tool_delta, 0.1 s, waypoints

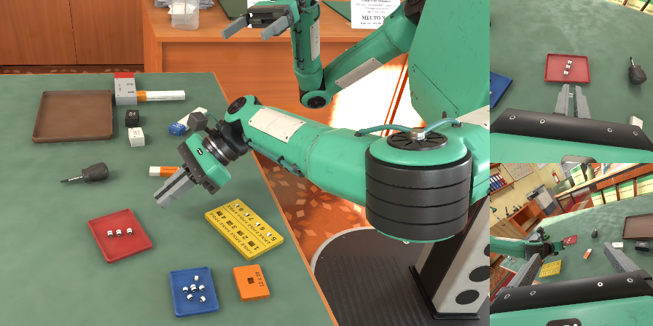R 32 304 928, -62 27 -74, -68 28 68, 110. L -96 510 606, -69 64 -33, -43 0 90, 9. Camera 568, 6 57 82, 100 -10 0

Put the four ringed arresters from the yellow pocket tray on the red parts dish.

R500500501 L528512555489503509497
